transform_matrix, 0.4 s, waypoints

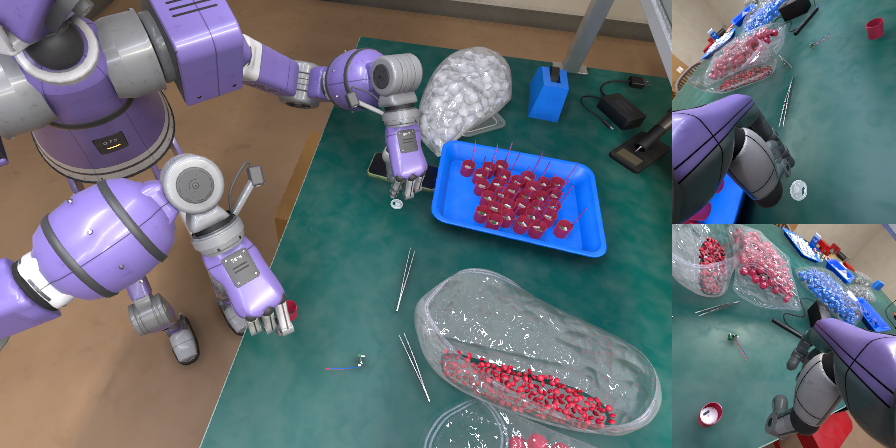R 489 100 873, 0 0 -100, 100 9 0, 21, tips 17 22 107, 16 72 108, 6 44 74, -10 40 66. L 354 434 806, 0 -1 -100, -96 28 -1, 0, tips 21 -44 80, 18 -47 124, 6 -43 74, -10 -40 66. Camera 777 36 1453, -51 32 -80, 52 85 1
right matrix: -0.091 0.996 0.002 0.489 0.996 0.091 0.003 0.100 0.003 0.002 -1.000 0.873; gripper: 0.021; thumb: 0.017 0.022 0.107; index: 0.016 0.072 0.108; middle: 0.006 0.044 0.074; ring: -0.010 0.040 0.066
left matrix: -0.283 -0.959 0.004 0.354 -0.959 0.283 -0.012 0.434 0.010 -0.008 -1.000 0.806; gripper: 0.000; thumb: 0.021 -0.044 0.080; index: 0.018 -0.047 0.124; middle: 0.006 -0.043 0.074; ring: -0.010 -0.040 0.066

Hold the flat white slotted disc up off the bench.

right gripper: 0.022; thumb: 0.017 0.021 0.107; index: 0.016 0.073 0.108; middle: 0.006 0.043 0.074
left matrix: -0.263 -0.965 0.000 0.352 -0.965 0.263 -0.005 0.438 0.005 -0.001 -1.000 0.808; thumb: 0.021 -0.045 0.082; index: 0.017 -0.051 0.126
